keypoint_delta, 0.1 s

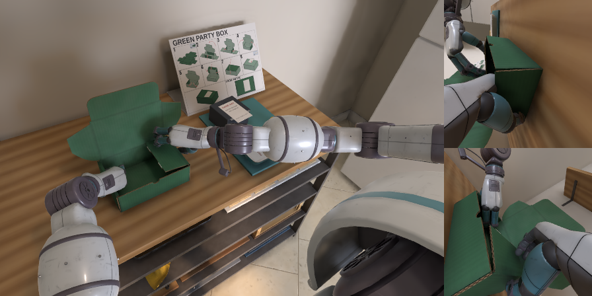R -106 701 692, -47 76 46, -87 -49 -7, 57, tips 23 18 153, 30 96 154, 6 96 154. L -306 758 582, -52 62 58, -79 -9 -61, 3, tips 27 -58 151, 30 -81 153, 6 -81 154. Base. Camera 1650, 7 71 70, 100 -9 0

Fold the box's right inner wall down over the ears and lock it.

R491521494493471538500497498t500502499i500500500m500499500 L502516499499494507492493501t500472485i500516495m501510496 B500500500
